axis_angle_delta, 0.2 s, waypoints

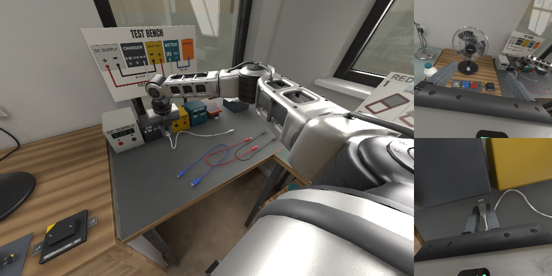R 573 -208 51, 17 -2 -99, -14 -99 0, 16. L 209 368 437, 92 -26 -29, -27 -96 2, 110. Base. Head -39 41. Camera 106 -53 422, 59 -47 -66, -63 -78 0

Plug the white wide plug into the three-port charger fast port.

right position: 0.0 0.0 0.0; gripper: 0.0
left position: 0.1 -0.1 0.0
base: -0.1 0.0 0.0
head: 0.1 -0.1
